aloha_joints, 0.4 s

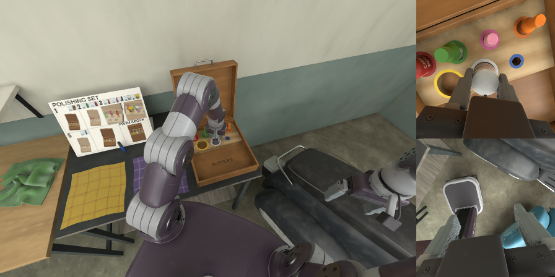R joints 27 -15 22 120 0 53 -27, 283 -302 303, 0 0 -100, 0 -100 0, 94. L joints -2 46 12 95 -10 15 20, 536 180 83, 23 4 -97, 14 -99 0, 43. Torso joints 734. Base. Head 21 54. Camera 11 26 801, 55 21 -81, 36 -93 0
[-0.040, 0.797, 0.209, 1.650, -0.183, 0.256, 0.351, 0.46, 0.472, -0.263, 0.385, 2.100, 0.001, 0.920, -0.473, 1.00, 0.734, 0.000, 0.000, 0.000, 0.363, 0.936]

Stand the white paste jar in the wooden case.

[-0.039, 0.817, 0.219, 1.638, -0.198, 0.236, 0.366, 0.35, 0.473, -0.263, 0.386, 2.100, 0.001, 0.920, -0.473, 1.00, 0.734, 0.000, 0.000, 0.000, 0.363, 0.936]
